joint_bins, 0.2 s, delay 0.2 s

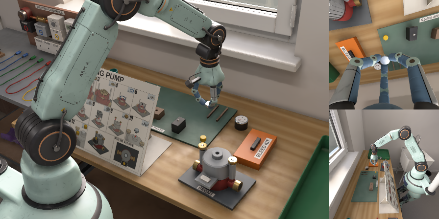R joints 18 28 94 4 50 -68, 491 -164 165, 1 1 -100, 68 73 1, 20, tips 0 -17 147, 17 10 146, -14 9 146. Torso joints 280. Base. Camera -443 -704 936, 63 50 -59, 57 -82 -7

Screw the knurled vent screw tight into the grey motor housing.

148 117 147 131 122 39 9 128 128 128 128 128 128 128 128 128 128 128 128 128
